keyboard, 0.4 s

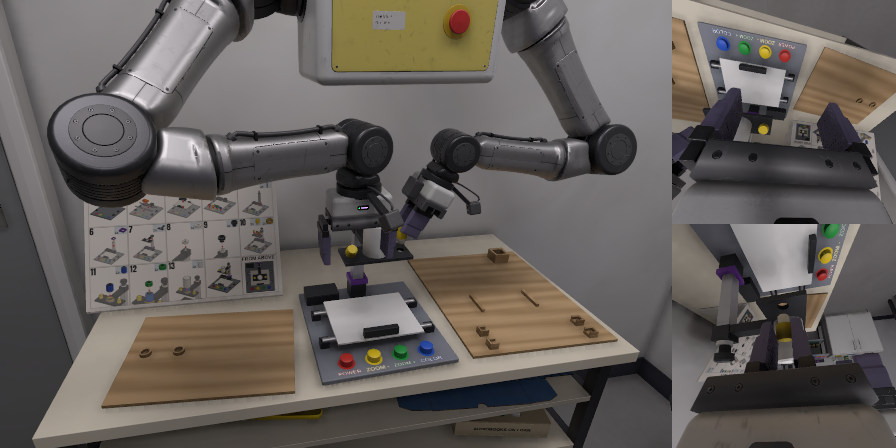R 148 340 752, -46 88 -9, 24 2 -97, 20. L 37 314 600, 0 100 1, -97 0 -23, 94. Base. Camera 584, 0 41 91, 100 -1 0

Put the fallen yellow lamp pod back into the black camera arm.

R> a1 f4 s1 e1 j1 x5
